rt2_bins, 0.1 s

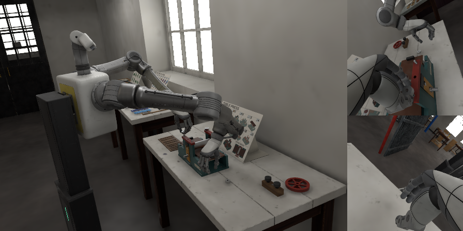R 454 -402 104, 0 0 -100, -100 5 0, 38, tips 14 24 134, 25 78 135, 7 78 135, -12 78 131. L 543 -90 205, 1 -3 -100, -26 97 -3, 18, tips 16 -33 134, 25 -68 135, 6 -67 135, -11 -64 132. Base. Camera -387 -1289 794, 56 77 -31, 78 -61 -11

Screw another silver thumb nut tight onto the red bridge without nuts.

0 128 128 128 128 128 128 162 128 128 128 128 128 128 128 128 128 128 128 128 128 128 127 128 128 128 248 128 128 128 128 128 128 128 128 128 128 128 128 128 128 128
